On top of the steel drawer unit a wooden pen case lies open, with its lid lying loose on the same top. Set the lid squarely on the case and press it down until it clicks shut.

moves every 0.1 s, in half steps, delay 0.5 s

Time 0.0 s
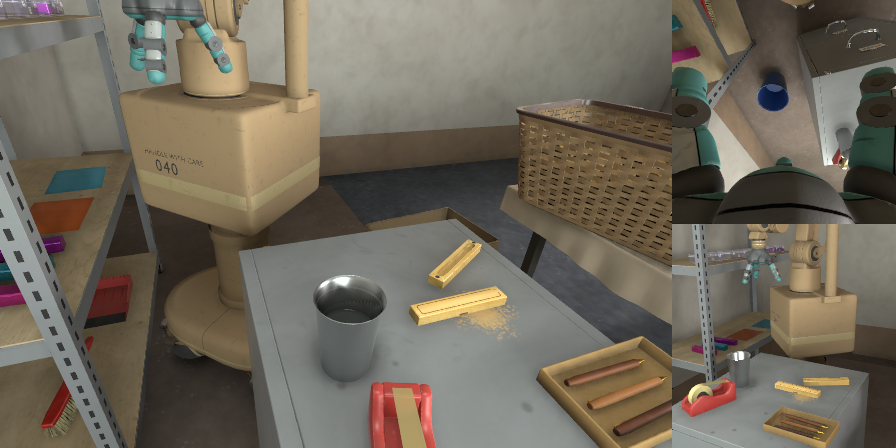C529 R438518405500600500590500456133t500420620i570540620m430540620e430407492

hold
R508502491t500504500i497498500m503498500
R519504477500502500500t500507500i494496500m506496500
R535510456500506500500t500510500i491495500m509495500
R555516439500510500500t500511499i491495499m509495499
R568522432500512500500t500511499i491495499m509495499
R577526434500514500500t500511499i491495499m509495499
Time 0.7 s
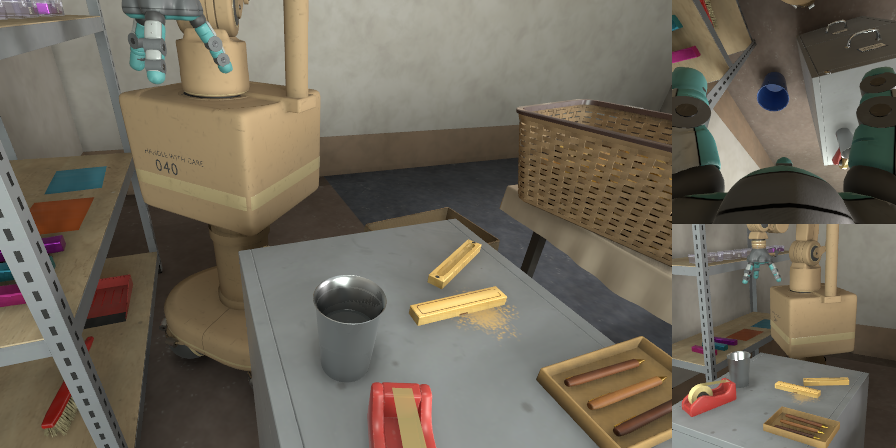C529 R439518404500600500590500456133t500420620i569540620m431540620e430407491

R582528437498516499500t500511500i491495500m509495500
R586532441500516497500t500511500i490494500m510494500
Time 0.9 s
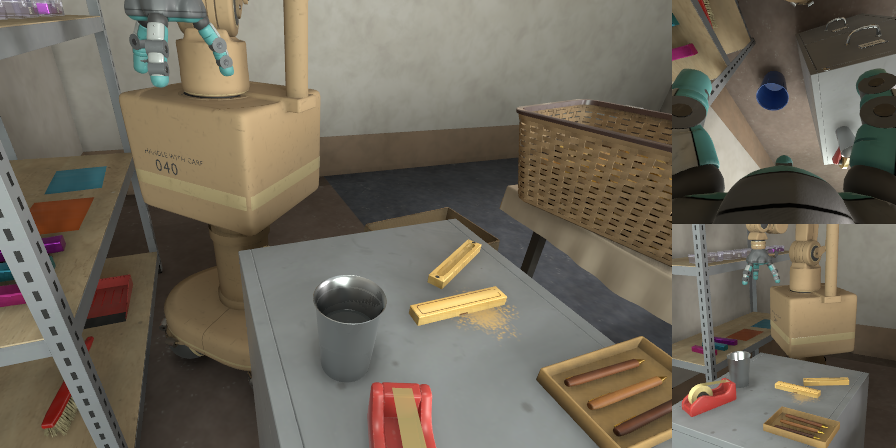C529 R442519400500600500589500455126t500426620i564537620m436537620e431406485

R587534447501516498500t500512500i489494500m511494500
R587536450500516500500t500512500i490494500m510494500
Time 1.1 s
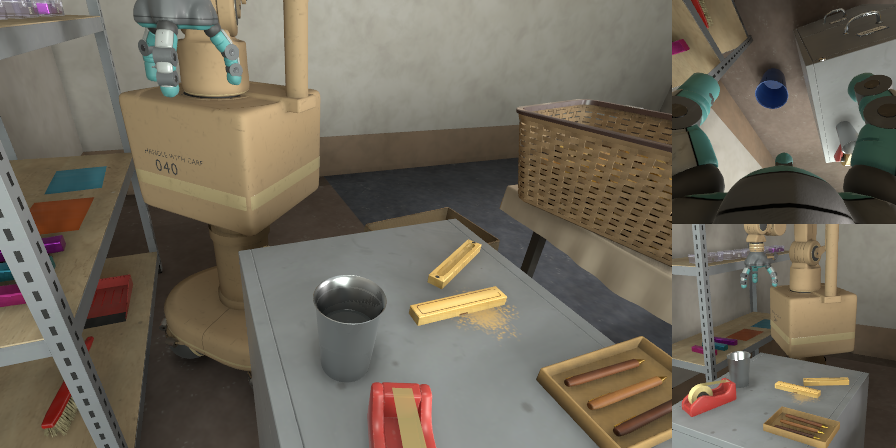C529 R450521392499600500587501450114t500433620i558534620m442534620e433406474

R589538454498516499500t500512500i490494500m510494500
R591538455498518499500t500512500i490494500m510494500
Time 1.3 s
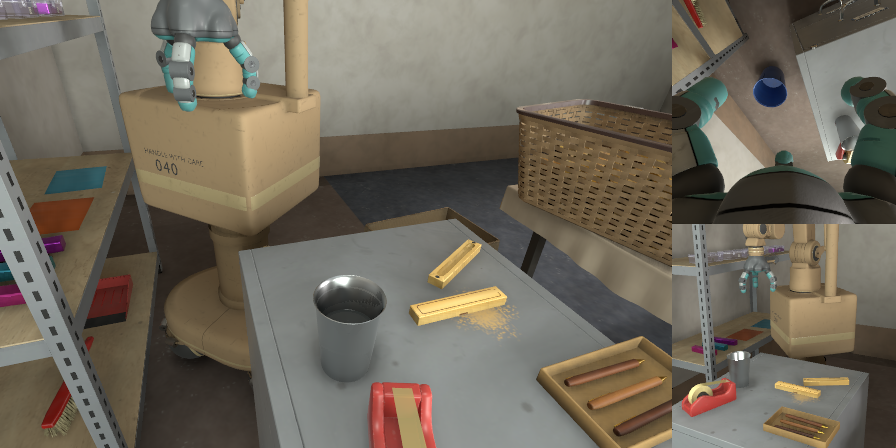C529 R459525385499600500584500445102t500439619i554531619m446531619e436408463

R591540458498518499500t500503499i496498499m504498499
R591542461500518497500t500511497i485491495m515491495
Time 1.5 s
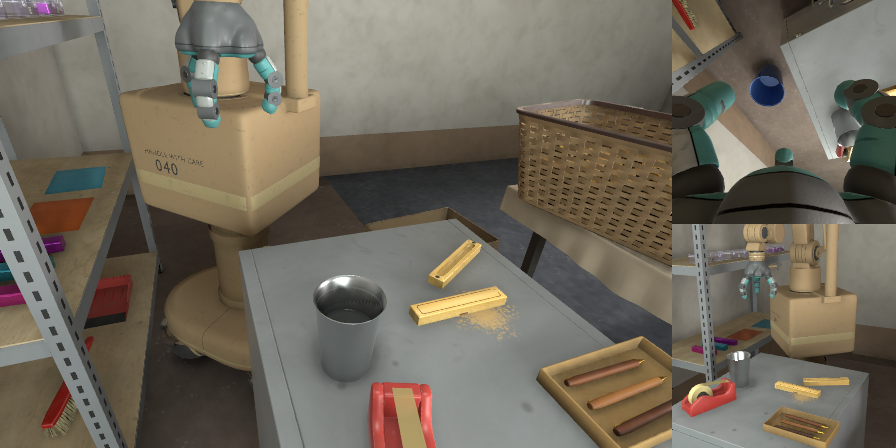C529 R468528379500600501580501440090t500445619i548528620m452528620e441411454

R590542462501518498500t500501500i499499500m501499500
R590542465500518500500t500502501i497498501m503498501
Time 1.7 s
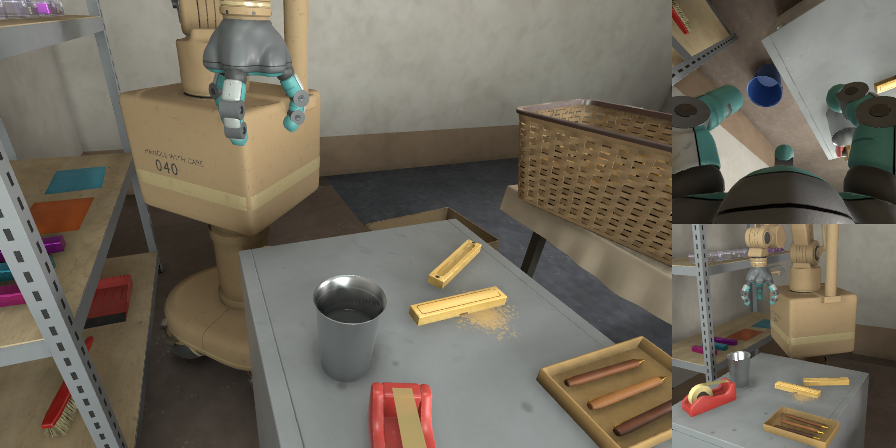C529 R478533374499600500576501435077t500452619i543525620m457525620e447414446

R590544468498518499500t500506499i492495498m508495498
R592546469498520499500t500500501i500500501m500500501
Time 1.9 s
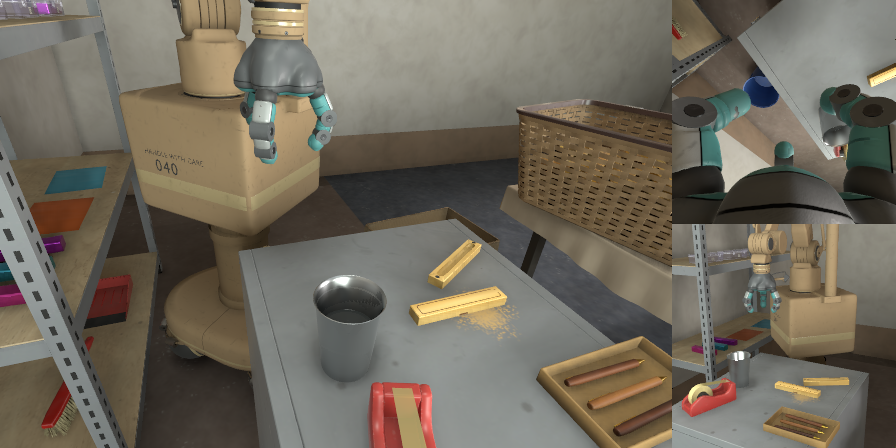C529 R486536370499600500572501431068t500457619i539523620m461523620e449416442

R591546471498520499500t500505499i494496498m506496498
R592548472500518497500t500497501i504502501m496502501
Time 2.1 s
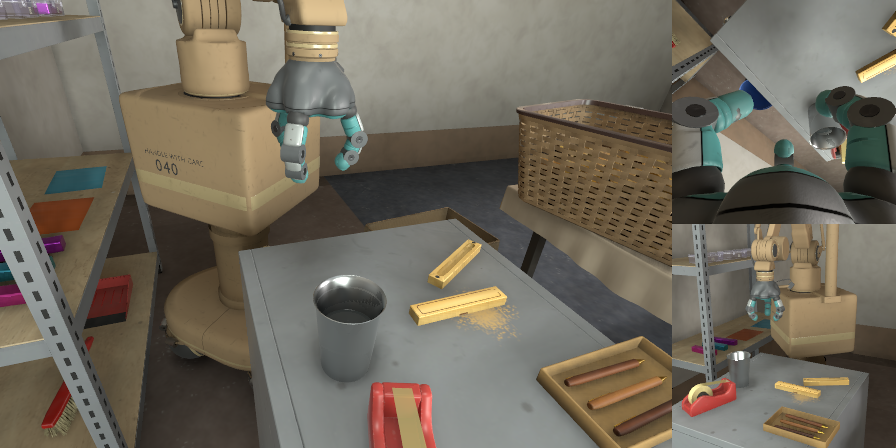C529 R498542364500600500566501425055t500462618i533519618m467519618e459424433

R591548473501518498500
R590550475500520500500
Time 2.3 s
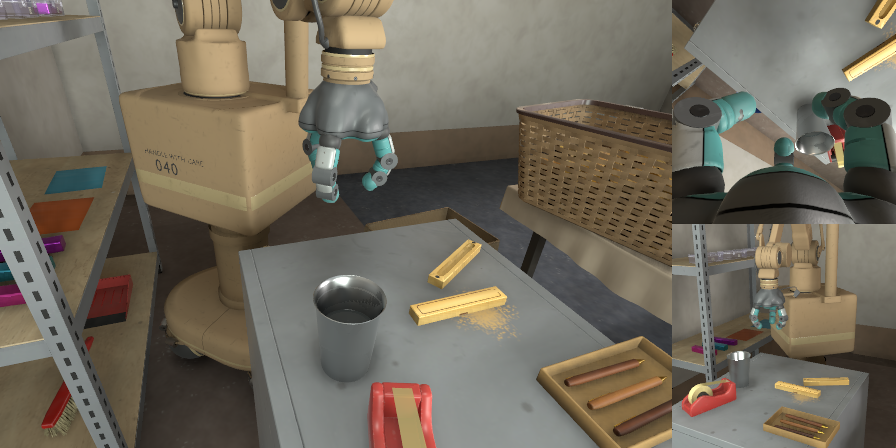C529 R509547361499600500561500421056t500461619i533519619m467519619e465430429

R589550476498520499500
R584550478498518499500
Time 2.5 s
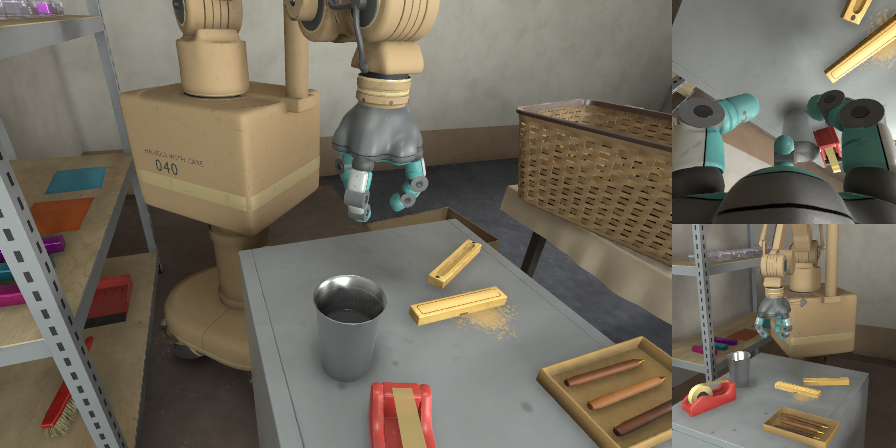C529 R519553357499600500554500416051t500463619i531518618m469518618e471437425

R568542483498516499500
R548532488498510499500i501500501m499500501
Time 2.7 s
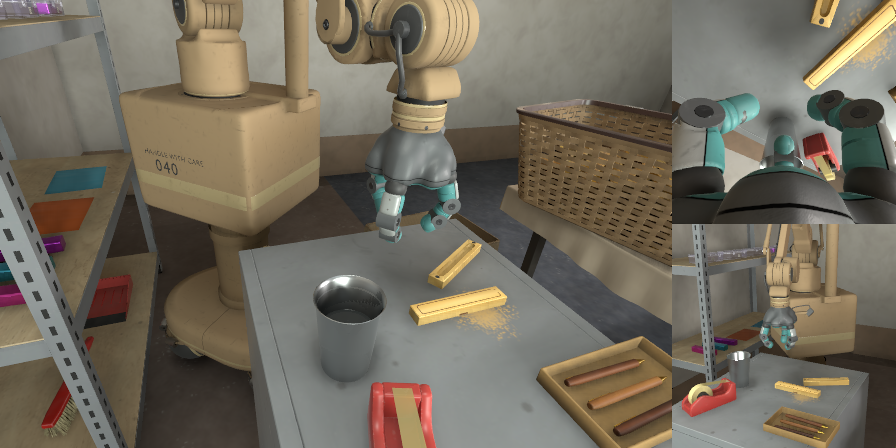C529 R529558354500600501548501412052t500463619i531518618m469518618e477445421

R526518493500506497500
hold
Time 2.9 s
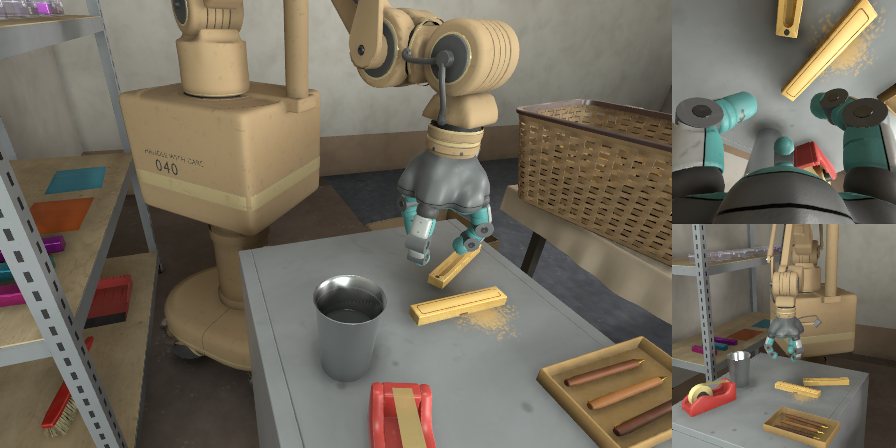C529 R539564352499600500541501409056t500461619i533519619m467519619e483454419

hold
hold
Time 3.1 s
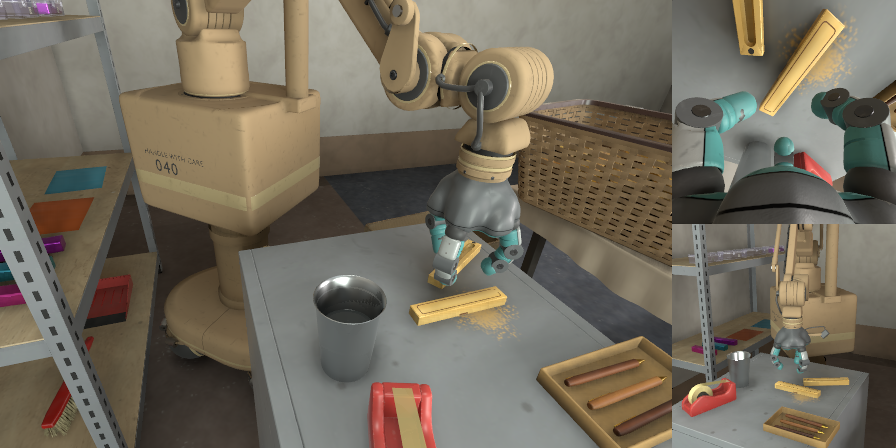C529 R547569350499600500535500406056t500461619i534519619m466519619e487462417

hold
hold
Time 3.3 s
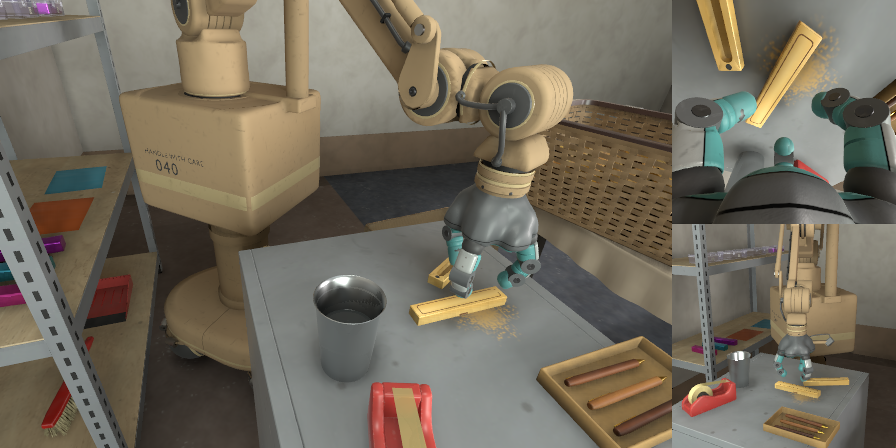C529 R550571349499600500533500406057t500461619i534520619m466520619e488465417

R500498500
hold
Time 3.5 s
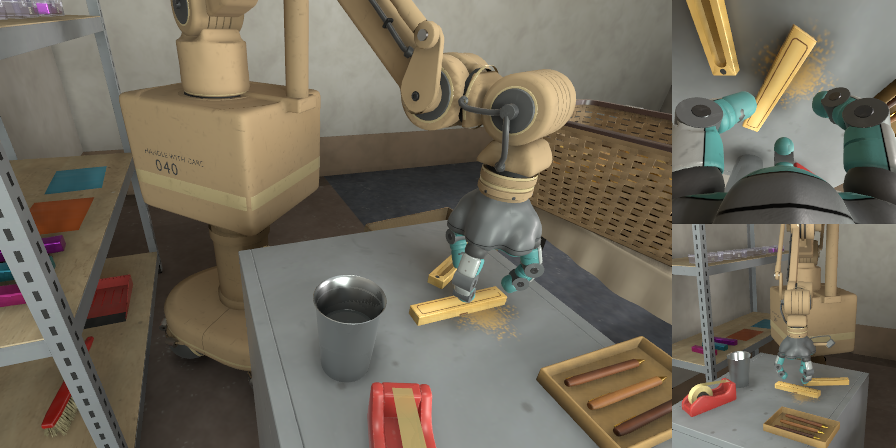C529 R551572349500600500533500405058t500461619i534520620m466520620e489466417

hold
R497500500
R491504498
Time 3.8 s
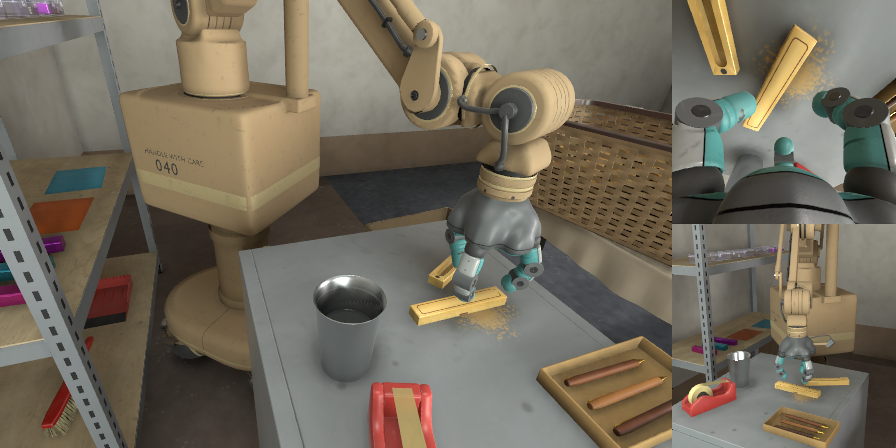C529 R551572349500600500533500405058t500461619i534520620m466520620e489466417

R484510497
R477522497
R473532496
R480540496
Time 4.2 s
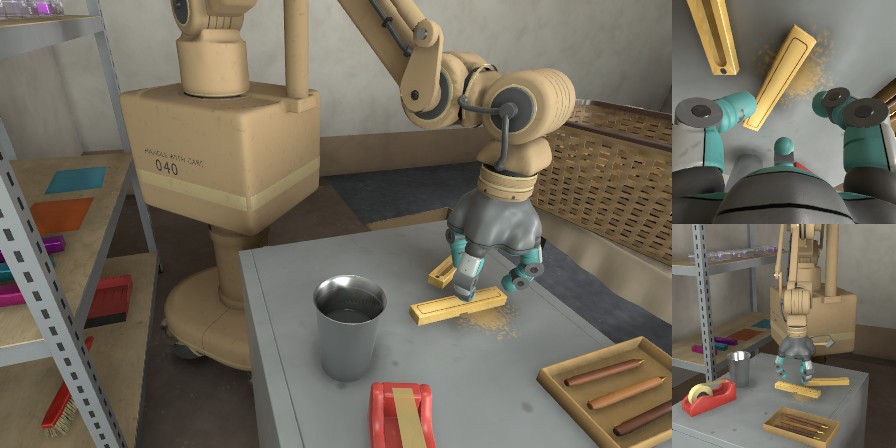C529 R551572349500600500533500405058t500461619i534520620m466520620e489466417

R490542500t500501501i498499500m502499500
R497534500t500504501i495497500m505497500
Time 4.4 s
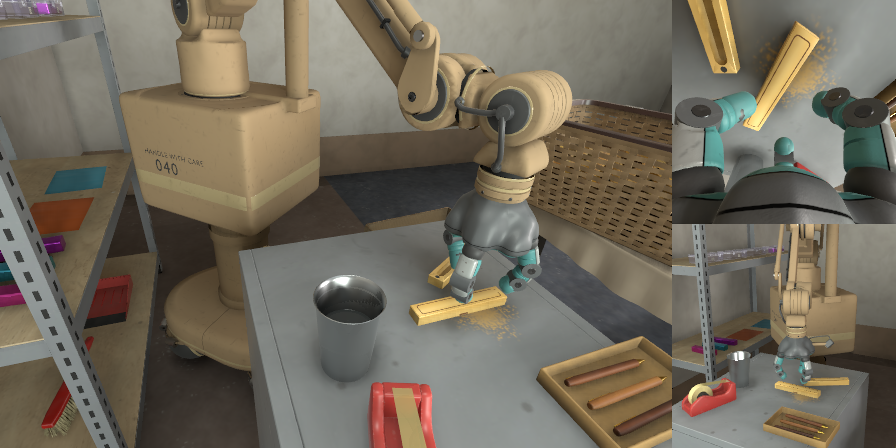C529 R550572348500600500533500406058t500461619i534520620m466520620e489466416

R497524500t500508500i492495500m508495500
R499512502t500511500i490494500m510494500
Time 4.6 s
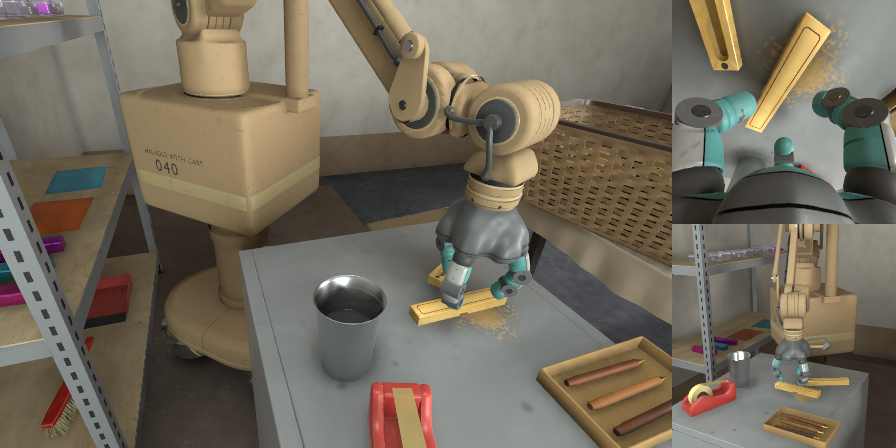C529 R546576348501600500533500405058t500461619i534520620m466520620e488467415

Rt500512500i489494500m511494500
R500500500t500512499i489494499m511494499
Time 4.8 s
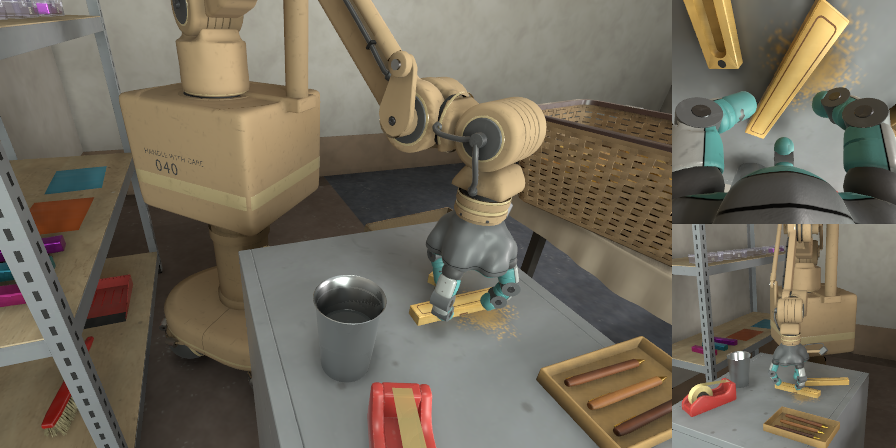C529 R545581348501600500533500405057t500461619i534520620m466520620e488470414

Rt500506497i491495495m509495495
R500500500t500514489i482490484m518489484
